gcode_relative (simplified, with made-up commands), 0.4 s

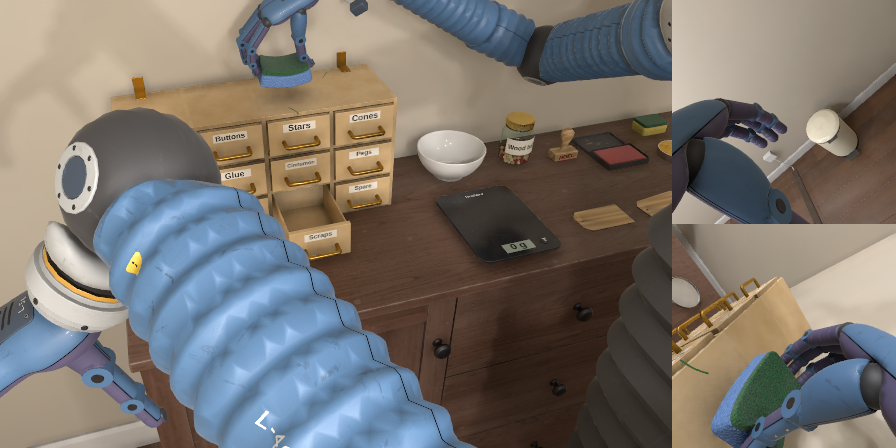R 454 -747 305, 5 -25 -97, 100 1 5, 85, tips 15 -10 141, 23 91 142, 6 90 142, -10 85 138. L 799 -14 349, 0 0 -100, -100 0 0, 116, tips 15 27 139, 23 -111 142, 6 -111 142, -10 -112 137. Camera 684 309 753, -24 -76 -60, -95 30 0

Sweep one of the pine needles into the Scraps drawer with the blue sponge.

T1 G91 G1 X6.9 Y17.3 Z-17.0 A-13.2 B1.4 C-0.5 S81.2
T2 G91 G1 X0.0 Y0.3 Z0.0
